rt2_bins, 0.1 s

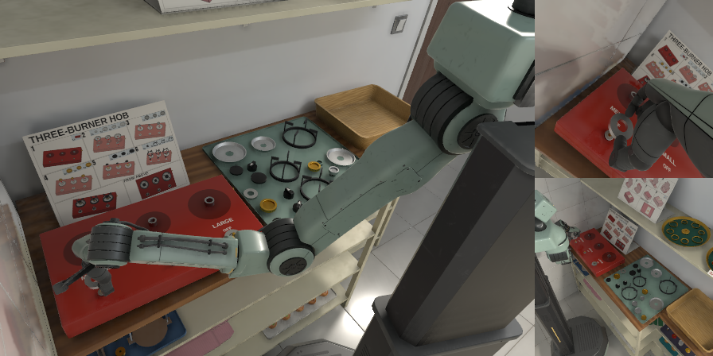R 182 670 131, 0 0 -100, 89 46 0, 25, tips 21 25 130, 22 85 130, 8 54 76, -13 51 68. Base. Camera -385 467 909, 72 -23 -65, -22 -97 9

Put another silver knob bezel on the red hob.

0 129 128 119 128 128 128 234 128 128 128 128 128 128 128 128 128 128 128 128 128 128 128
